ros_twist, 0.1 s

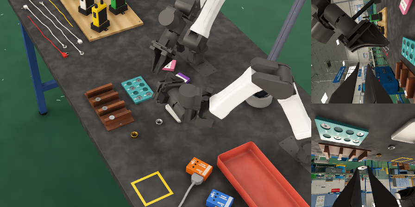R 293 -242 960, 72 20 -66, -39 91 -15, 18. L 316 -130 1027, -12 -99 4, 32 -7 -94, 16. Camera 1095 893 2207, -40 -57 -71, -82 57 1

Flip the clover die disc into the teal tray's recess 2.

right_twist: {linear: {x: 0.050, y: -0.108, z: -0.137}, angular: {x: 0.13, y: 0.25, z: -0.52}}
right_gripper: {position: 0.017}
left_twist: {linear: {x: 0.000, y: 0.000, z: 0.000}, angular: {x: 0.00, y: 0.00, z: 0.00}}
left_gripper: {position: 0.016}
